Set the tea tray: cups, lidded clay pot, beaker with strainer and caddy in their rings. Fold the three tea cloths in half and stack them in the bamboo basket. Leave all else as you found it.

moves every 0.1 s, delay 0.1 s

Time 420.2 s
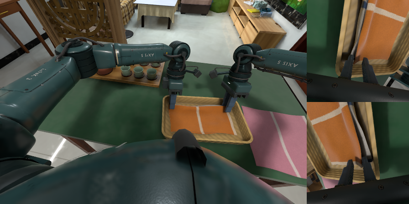C552 R577610327498594466506534594022e614540282 L522610331498594466494466406022e452553327 E512552

R500486503502500500500 L501487503501500500500
R500484500504500500500 L500485501503500500500
R501482498505500500500 L500483498504500500500
R501481496506500500500 L500482496505500500500
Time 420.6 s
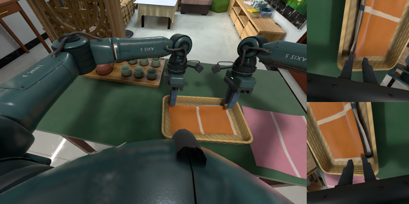C552 R577604327498595469506531595022e615537281 L522605331498595469494469405022e451550327 E512552

R502481494507500499500 L501482495506500500500
R507484490507501499500e516487479 L504483494507501499500
R513488486507502500500 L510485491508501499500
R519493482506503500500 L518490488507502500500
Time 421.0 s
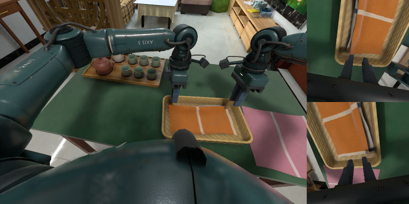C552 R580596324499598479507521598022e620533275 L523597329499598478493478403022e450545328 E512552

R523496481505503499500 L524496486505503500500
R525498480505503499500 L526498486505504499500
R524498480505503499500 L526498487505504499500
R524499480504503499500 L526498486505503499500
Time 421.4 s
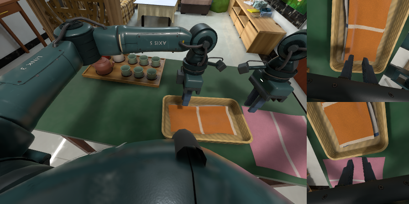C552 R589595316499599488512512599022e628532261 L533595323498599487488487402022e458542327 E512552

R524499480504503500500 L526498486505503499500
R524498480504503500500 L526498486505503499500
R523498481505503499500 L526498487505503499500
R522498483504503499500 L524498488505503499500
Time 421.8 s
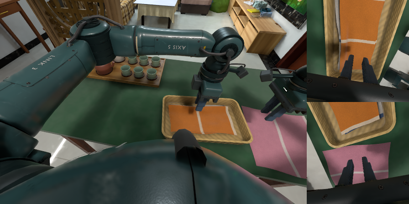C552 R599594308499600495516505599022e634534246 L544594318499600494484494402022e468540325 E512552

R518499486503503499500 L519499490504503499500
R513499489502502499500 L514499493503502500500
R508499493 L508499496502501500500
R503499497501500500500
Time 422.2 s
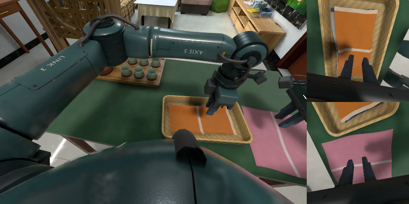C552 R607593302500600499520501598022e637536234 L552593314499600500480499402022e477539322 E512552

L501500499
hold
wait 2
B500497500
B500492500
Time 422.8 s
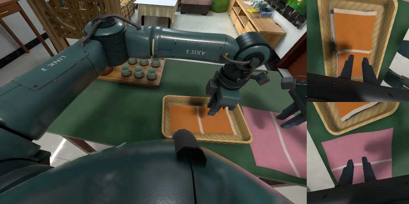C552 R607593302500600500519500598022e637536233 L552593313500600500480500402022e478539322 E512552

R501501500 B500485501
B500479501
B499474501
B499470501
